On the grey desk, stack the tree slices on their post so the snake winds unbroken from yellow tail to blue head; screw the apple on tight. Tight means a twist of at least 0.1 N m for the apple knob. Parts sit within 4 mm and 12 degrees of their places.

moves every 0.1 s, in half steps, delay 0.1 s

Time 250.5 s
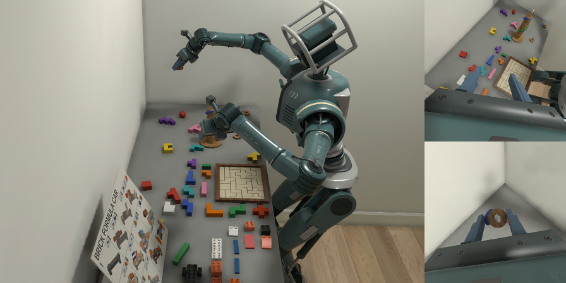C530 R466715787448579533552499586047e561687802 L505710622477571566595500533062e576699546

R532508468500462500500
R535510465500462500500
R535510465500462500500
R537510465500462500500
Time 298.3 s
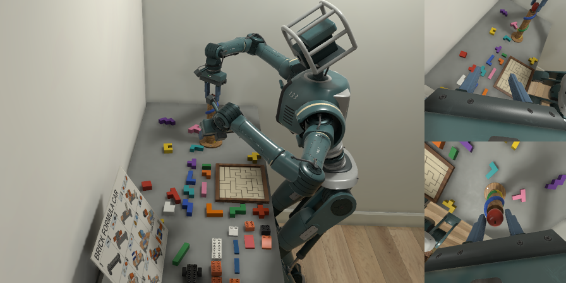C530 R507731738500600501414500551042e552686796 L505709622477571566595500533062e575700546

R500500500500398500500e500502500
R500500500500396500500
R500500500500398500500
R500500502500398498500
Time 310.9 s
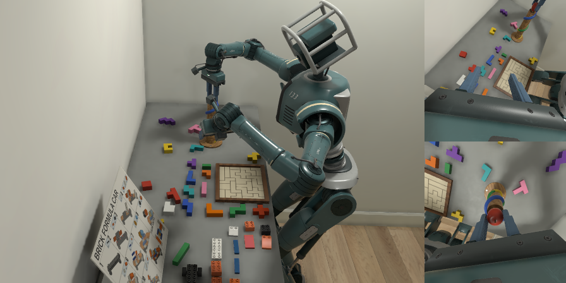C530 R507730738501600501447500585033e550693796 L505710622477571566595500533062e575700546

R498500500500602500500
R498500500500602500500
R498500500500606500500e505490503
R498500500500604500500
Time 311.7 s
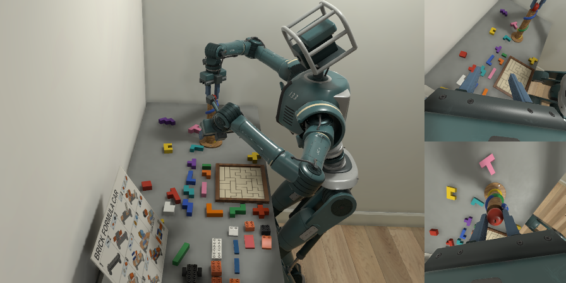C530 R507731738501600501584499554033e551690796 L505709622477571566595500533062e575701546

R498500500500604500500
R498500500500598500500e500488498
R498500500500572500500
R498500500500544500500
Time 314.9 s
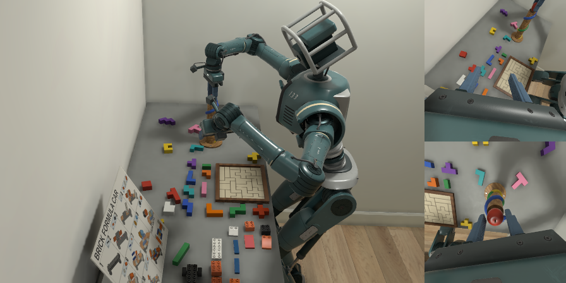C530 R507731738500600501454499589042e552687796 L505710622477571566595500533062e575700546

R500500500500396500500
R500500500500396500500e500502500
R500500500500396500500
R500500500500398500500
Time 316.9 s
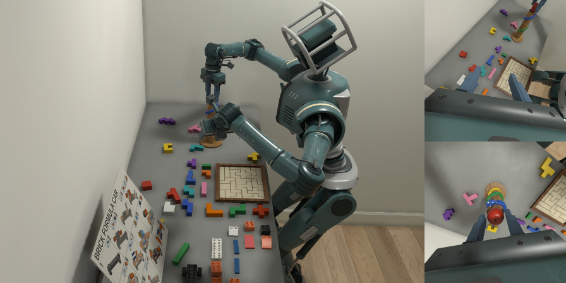C530 R507731738501600500568500427042e551693796 L505710622477571566595500533062e575701546

R500500500502478500488e485550493
R500504502500490500500 Le500496498
Re496518499
hold
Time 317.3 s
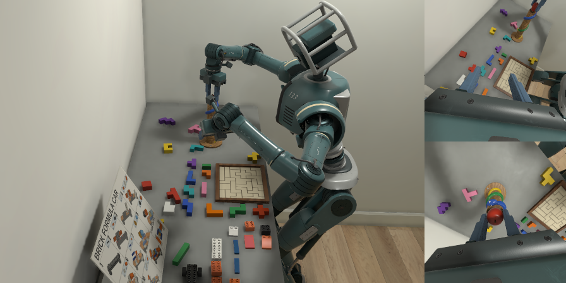C530 R507731737500600501577500436034e549699795 L505709622477571566595500533062e575700546

hold
hold
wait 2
R500500502500532500500e505480503 Le498500500
R500500502500568500500
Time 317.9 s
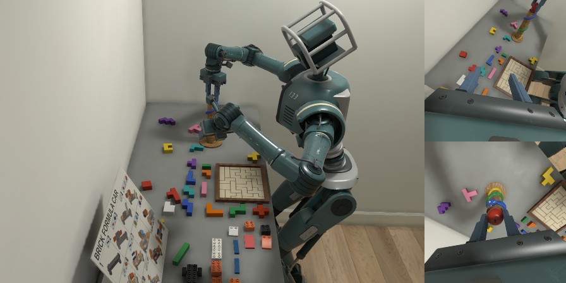C530 R507731737500600501575500434033e549700795 L505710622477571566595500533062e575700546

R500500502500590500500
R500500502500600500500
R500500500500604500500e502488500
R500500500500604500500
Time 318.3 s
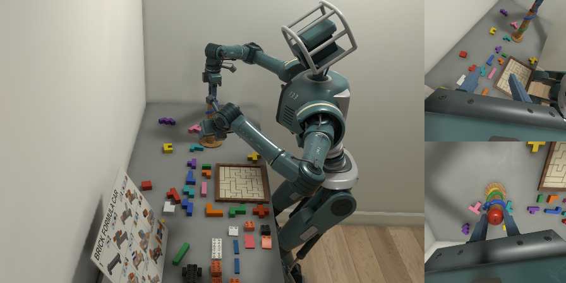C530 R507731738500600501516501401033e549697795 L505710622477571566595500533062e575700546

R500500500500604500500
R500500500500604500500
R500500500500602500500
R500500500500602500500
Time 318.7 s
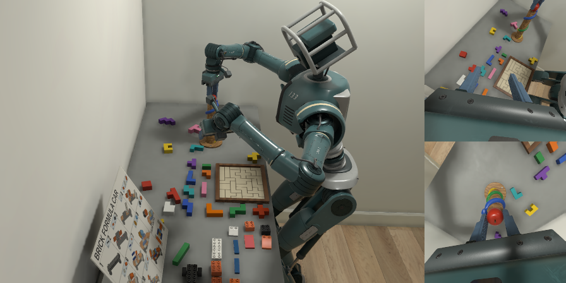C530 R507731738501600501442501419033e550696795 L505710622477571566595500533062e575700546

R500500500500604500500
R500500500500602500500
R500500500500604500500e502490500
R498500500500604500500
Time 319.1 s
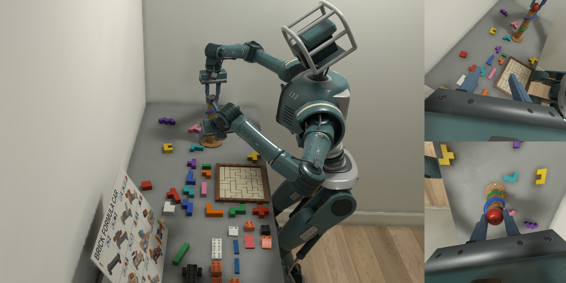C530 R507731738501600501402501483033e550696795 L505709622477571566595500533062e575700546

R498500500500606500500
R498500500500604500500
R498500500500604500500
R498500500500602500500
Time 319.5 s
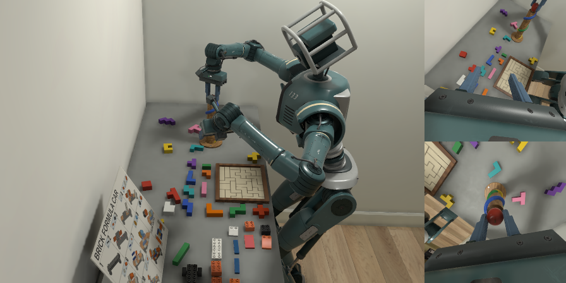C530 R507731738501600501418500558033e550694796 L505709622477571566595500533062e575700546

R498500500500604500500e502490500
R498500500500604500500
R498500500500602500500
R498500500500604500500
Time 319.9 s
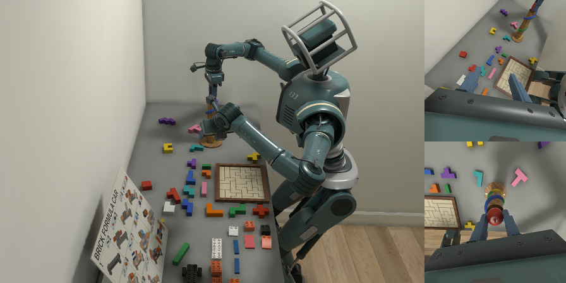C530 R507731738501600500482500598033e551693796 L505709622477571566595500533062e575700546

R498500500500606500500
R498500501502602500500
R498500501502602500500e502490500
R498500501500604500500
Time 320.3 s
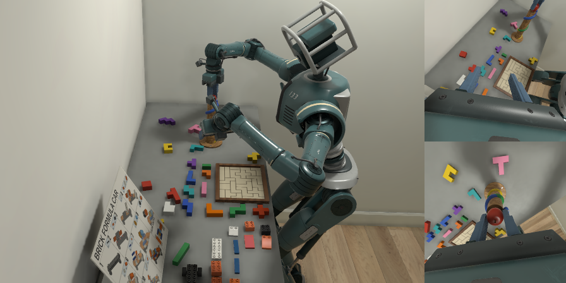C530 R507731737501600500557499582033e551693796 L505710622477571566595500533062e575700546

R498500501500604500500
R498500501502604500500
R498500501502602500500
R498500501500598500500e500490498
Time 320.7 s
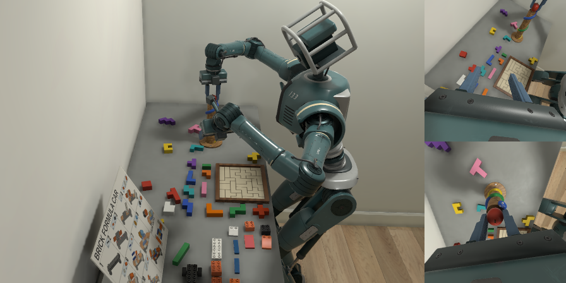C530 R507731737501600500598499518033e551691796 L505710622477571566594500533062e575700546

R498500501500572500500
R500500502500542500500
R500500502500528500500
R500498502500526500500
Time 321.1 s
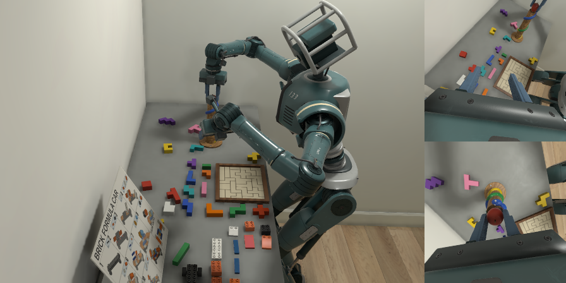C530 R507731737500600500596500471033e552690796 L505710622477571566595500533062e575700546

R498498500502526500500e502480499
R500498500502524500500e509450496
R500498502500514500500e513456499
hold
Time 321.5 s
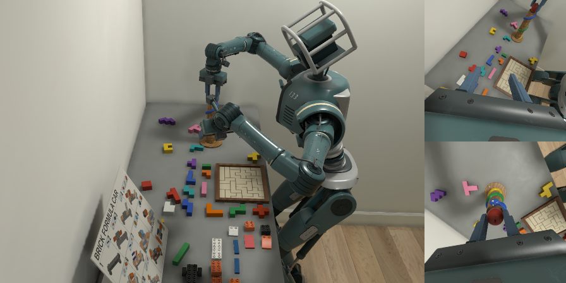C530 R507731737500600501589500454033e553685796 L505709622477571566595500533062e575700546

hold
R500498502500500500510
R500498502500500500509
hold
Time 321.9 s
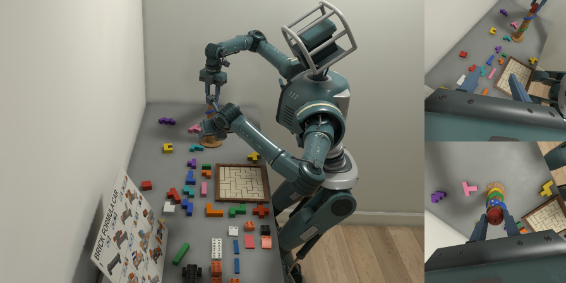C530 R507731738500600500588500453039e553683796 L505710622477571566595500533062e575700546

hold
hold
R500502498500478500500
R500502498500446500500
R500500500500420500500
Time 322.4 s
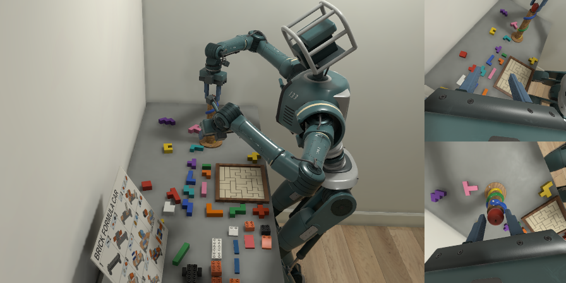C530 R507731738500600500591500459042e553683796 L505710622477571566595500533062e575700546

R500500502500404500500
R500500500500398500500e498504500
R500500500500396500500
R500498500500396500500
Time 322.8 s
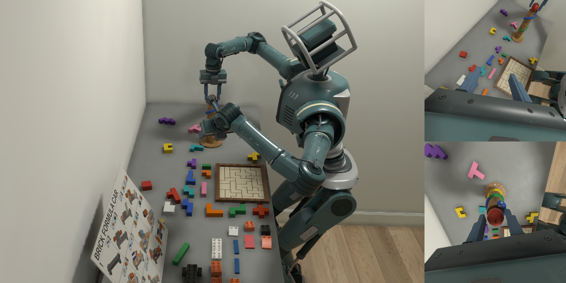C530 R507731738501600500597499525042e553685796 L505710622477571566595500533062e575700546

R500500500500396500500
R500502500500396500500e497502497
R500500500500394502500
R500500500500396502500
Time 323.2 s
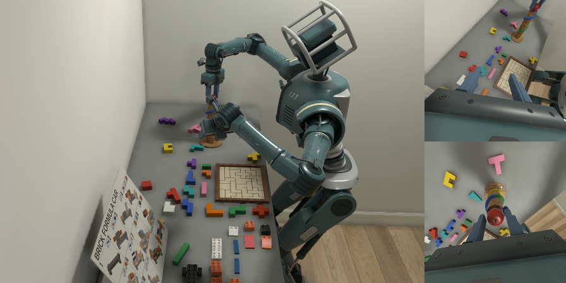C530 R507731738501600500551499586042e552686796 L505710622477571566595500533062e575700546

R500500500500396500500
R500500500500394500500
R500500500500394500500e500500500
R500500500500396500500
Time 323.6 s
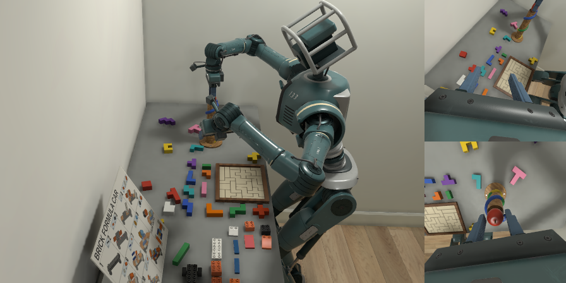C530 R506731738501600500475500597042e552688796 L505710622477571566595500533062e575700546

R500500500500394500500
R500500500500396500500
R500500500500396500500
R500500500500396500500
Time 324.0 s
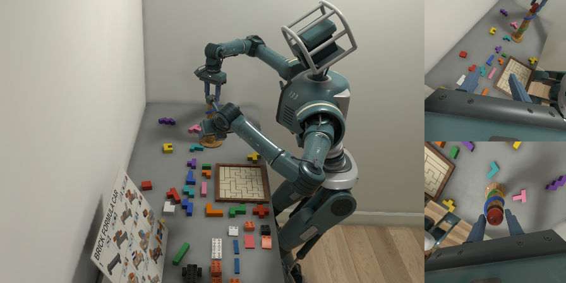C530 R507731738501600501413500550042e552689796 L505710622477571566595500533062e575700546

R500500500500396500500e500500500
R500500500500396500500
R500500500500394500500
R500500500500396500500
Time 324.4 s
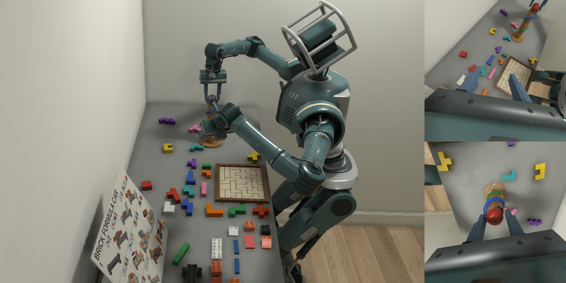C530 R507731738501600501403501474042e551690796 L505710622477571566595500533062e575700546

R500500500500398500500
R500500500500402500500e500500500
R500500500500412500500
R500500500500442500500
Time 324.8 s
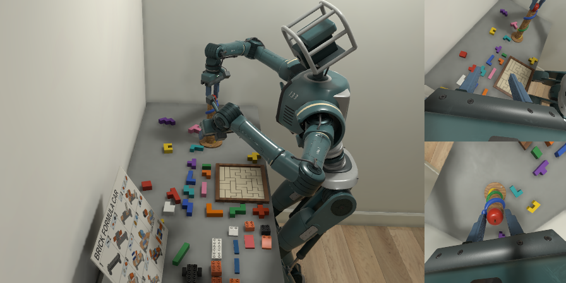C530 R507731738501600501449501414042e551691796 L505710622477571566595500533062e575700546

R500500500500476500500
R500500500500494500500
R500500500500500500488
hold
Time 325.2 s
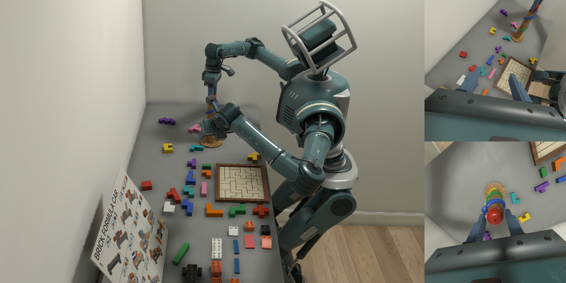C530 R507731738500600501474501404042e551691796 L505710622477571566595500533062e575700546

R500502500
hold
hold
hold
hold
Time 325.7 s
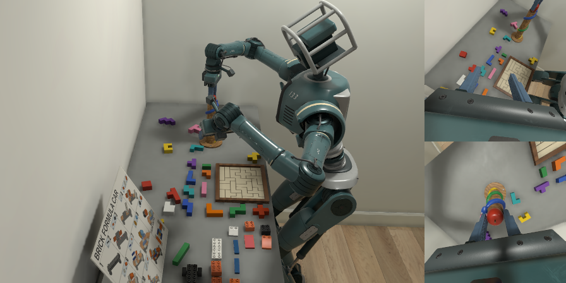C530 R507731738500600501473501404034e551691796 L505710622477571566595500533062e575700546

hold
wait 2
R500500500500532500500
R500500500500564500500
R500500500500584500500
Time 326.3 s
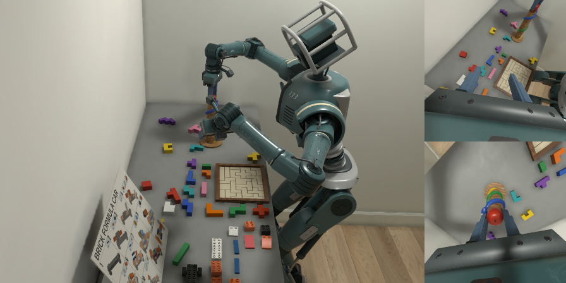C530 R507731738500600501458501409033e551691796 L505710622477571566595500533062e575700546

R500500500500596500500
R500500500500600500500e500490498
R500500500500602500500
R500500500500602500500
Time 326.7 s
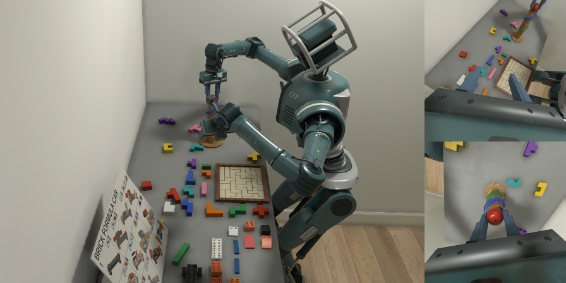C530 R507731738501600501409501458033e551690796 L505710622477571566595500533062e575700546

R498500500500602500500
R498500500500600500500e502492500
R498500500500600500500
R498500500500602500500
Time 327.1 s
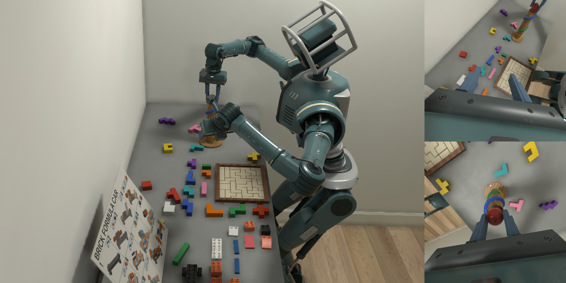C530 R507731738501600501406501533033e552689796 L505709622477571566595500533062e575700546

R498500500500602500500
R498500500500600500500e504488501
R498500500500600500500
R498500500500602500500
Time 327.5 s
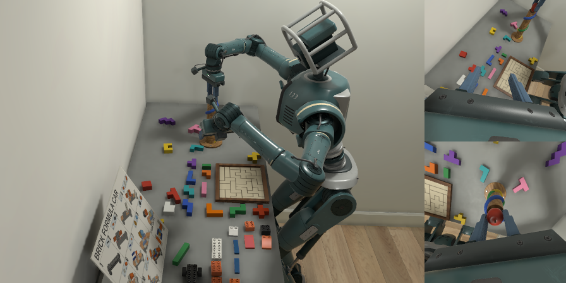C530 R507731738501600501454500589033e552688796 L505710622477571566595500533062e575700546

R498500500500602500500
R498500500500602500500
R498500500500598500500
R498500500500592500500
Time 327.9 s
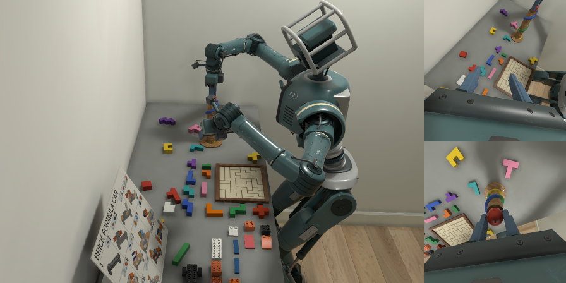C530 R507731738501600500528499596033e552687796 L505710622477571566595500533062e575700546

R498500501502576500500e502486499
R498500501502544500500
hold
R498500501500502500500
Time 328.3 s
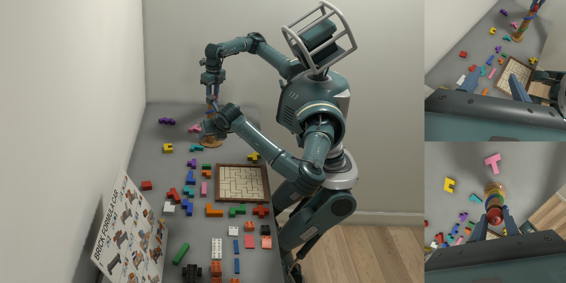C530 R507731738501600501568499573033e553685796 L505710622477571566595500533062e575700546

hold
R498500501500504500500
R498500501500532500500
R498500501500564500500
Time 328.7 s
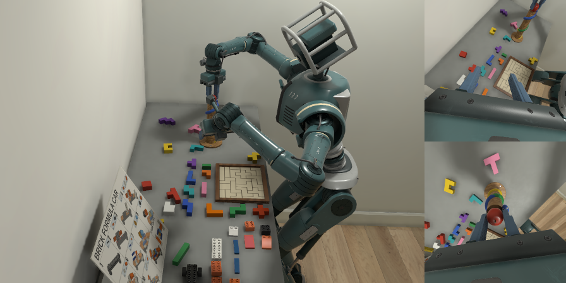C530 R507731738501600500572499570033e553685796 L505709622477571566595500533062e575700546

R498500501502578500500
R498500501502574500500
R498500501500548500500
hold
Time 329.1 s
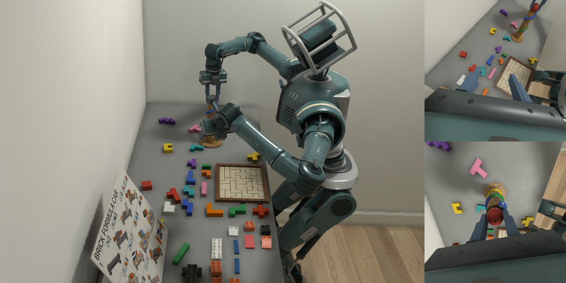C530 R507731737501600501597499524033e553685796 L505710622477571566595500533062e575700546

hold
hold
R498498501502534500500
R498498501502568500500
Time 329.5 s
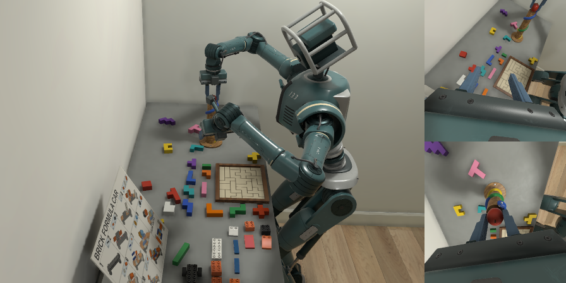C530 R507731737501600500598499518033e553685796 L505710622477571566595500533062e575700546

R498498501500580500500
R498498501500574500500
R498498501500546500500e502488499
R500498502500518500500
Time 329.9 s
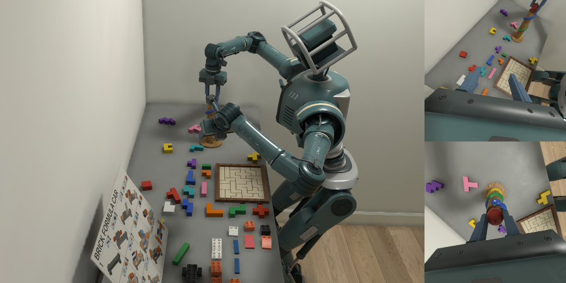C530 R507731738501600500593499464033e553684796 L505710622477571566595500533062e575700546

hold
hold
R500498502502500500509
hold
R498498501500498500500
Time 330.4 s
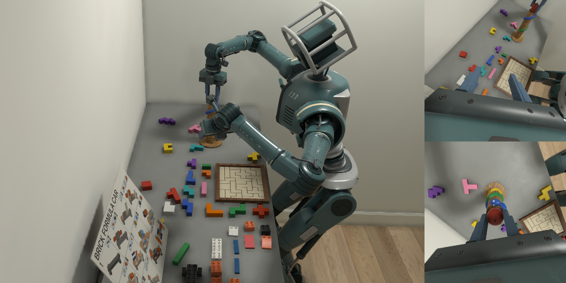C530 R507731738501600501592499461033e553683796 L505710622477571566595500533062e575700546

R500500500
R500502498500494500500
R500502500500466500500
R500500500500434500500
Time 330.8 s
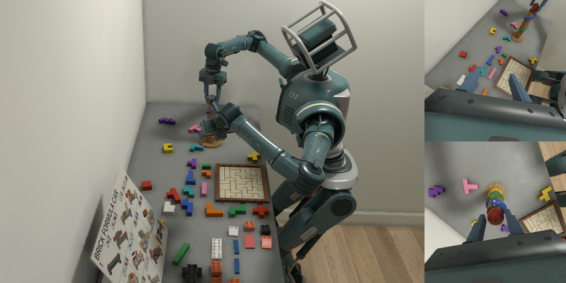C530 R507731738501600501593499463042e553683796 L505710622477571566595500533062e575700546

R500500500500412500500
R500500500500398500500
R500500500500394500500
R500500500500392500500e498504500
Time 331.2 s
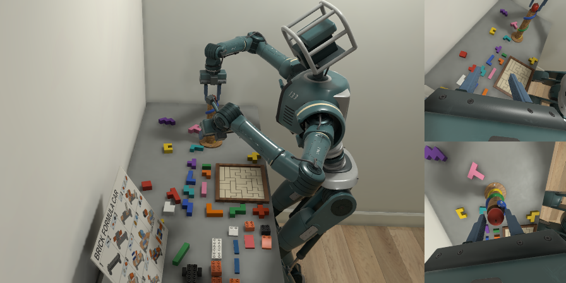C530 R506731738501600501597499523042e553685796 L505710622477571566595500533062e575700546

R500500500500390500500
R500500500500392500500
R500500500500402500500
R500500500500418500500
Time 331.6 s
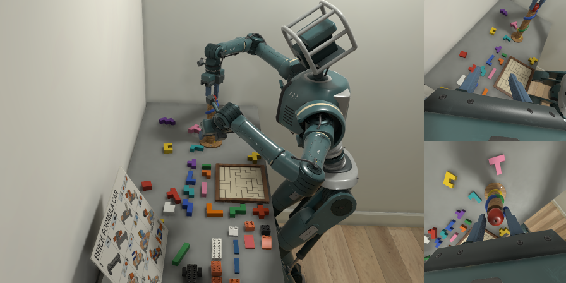C530 R506731738501600501550499586042e552686796 L505710622477571566595500533062e575700546

R500500500500454500500
R500500500500484500500
Re504490501
R500500500500500500487
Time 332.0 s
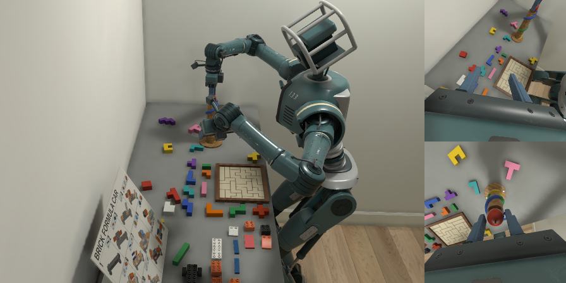C530 R506731738501600501514499599042e552687796 L505710622477571566595500533062e575700546

hold
hold
R500500500
hold
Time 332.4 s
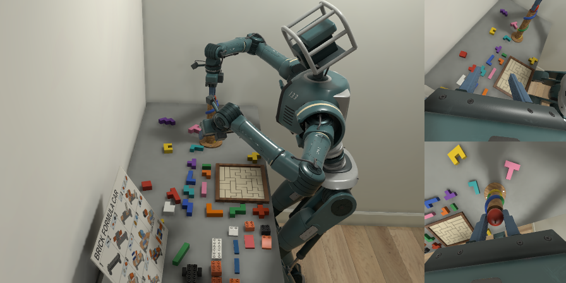C530 R506731738501600501513499599033e552686796 L505710622477571566595500533062e575700546

hold
R500500500500534500500
R500500500500568500500
R500500500500582500500
R500500500500576500500
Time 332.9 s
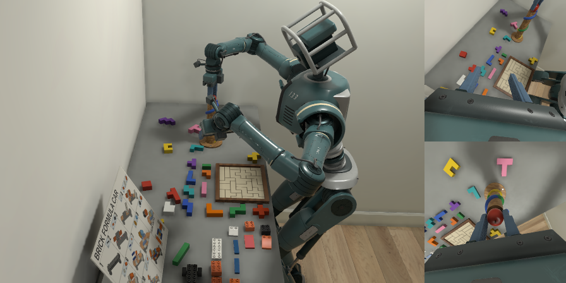C530 R507731738501600501545499589033e552686796 L505710622477571566595500533062e575700546

R500500500500546500500
hold
R500500498500502500500
hold
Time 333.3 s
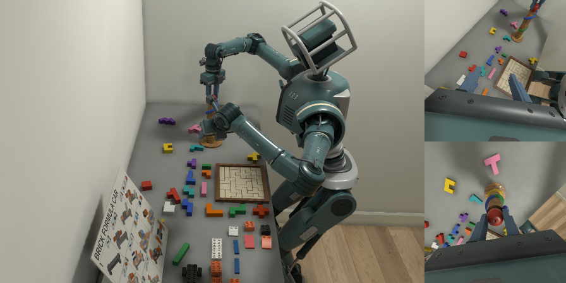C530 R507731738501600501568499573033e552686796 L505710622477571566595500533062e575700546

hold
R500500500500500500510
R500500500500500500509
R500500500
hold
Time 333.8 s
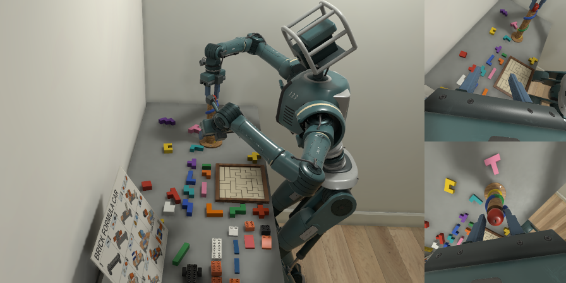C530 R507731738501600501568499573042e552686796 L505710622477571566595500533062e575700546

R500500500500494500500
R500500500500470500500
R500500500500444500500
R500500500500424500500
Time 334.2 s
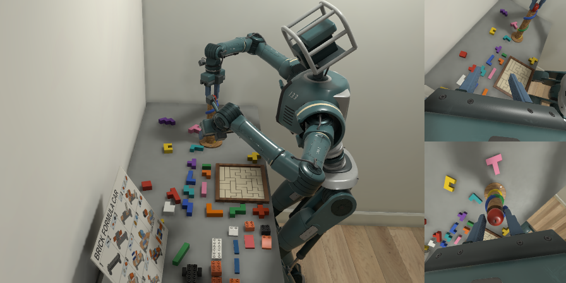C530 R507731738501600501561499579042e552686796 L505710622477571566595500533062e575700546

R500500500500412500500e500500500
R500500500500408500500
R500500500498406500500
R500502500498408500500
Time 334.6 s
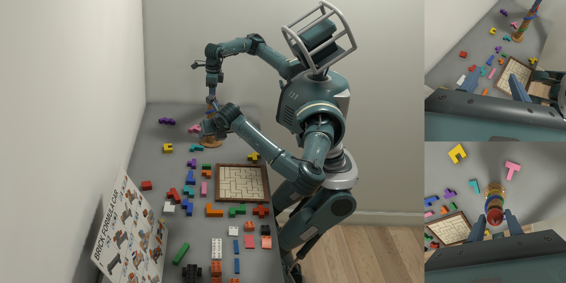C530 R507731738501600501502499600042e552687796 L505709622477571566595500533062e575700546

R500500500500410500500
R500500500500416500500
R500500500500428500500e500500500
R500500500500458500500
